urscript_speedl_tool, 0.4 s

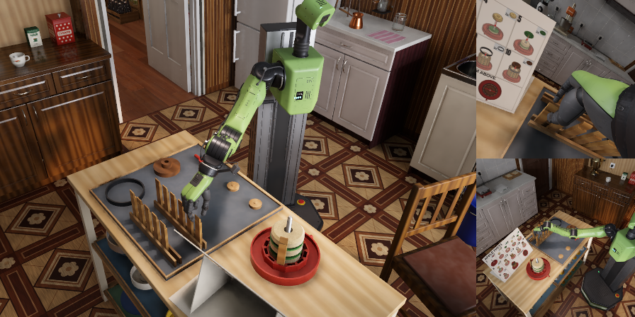R -94 940 967, 4 99 -10, -75 -4 -66, 15, tips 15 26 125, 15 67 125, 7 43 75, -10 41 66. Base. Camera 1093, 2 59 80, 100 -3 0

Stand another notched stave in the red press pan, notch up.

speedl(in_tool([-0.004, -0.003, 0.052, 0.01, -0.01, 0.03]), a=5)
rq_move(216)
set_thumb([0.000, 0.000, 0.000])
set_index([0.000, 0.000, 0.000])
set_middle([0.000, 0.000, 0.000])
set_ring([0.000, 0.000, 0.000])
set_base([0.000, 0.000, 0.000])
